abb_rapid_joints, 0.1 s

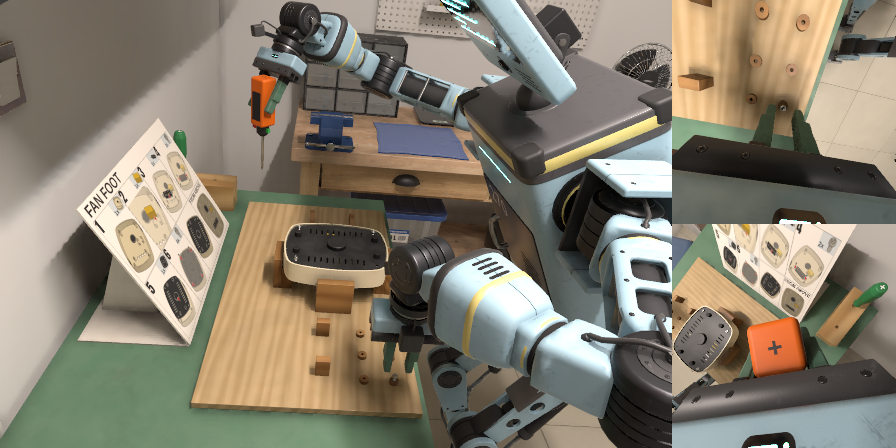R joints 121 48 -62 86 -87 86 -7, 620 -257 1104, 38 39 -84, 72 -70 0, 42. L joints 117 70 -97 133 -94 80 -31, 372 279 860, -1 -8 -100, -100 7 1, 24. Torso joints 379. Base. Camera 572 849 1450, -11 -86 -50, -99 8 9
T_ROB_R: MoveAbsJ [120.7,48.0,-62.4,86.1,-86.5,86.3,-6.7], vmax, fine, tool0;
T_ROB_R: g_MoveTo 41.9;
T_ROB_L: MoveAbsJ [117.3,70.2,-97.0,133.0,-93.5,80.3,-31.0], vmax, fine, tool0;
T_ROB_L: g_MoveTo 24.0;
Set_torso [379.4];
Set_base [0.0,0.0,0.0];

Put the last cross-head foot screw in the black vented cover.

T_ROB_R: MoveAbsJ [120.7,48.0,-62.4,86.2,-86.5,86.3,-6.7], vmax, fine, tool0;
T_ROB_R: g_MoveTo 32.2;
T_ROB_L: MoveAbsJ [117.9,70.0,-97.8,132.9,-93.5,80.0,-30.8], vmax, fine, tool0;
Set_base [-0.1,0.0,0.0];
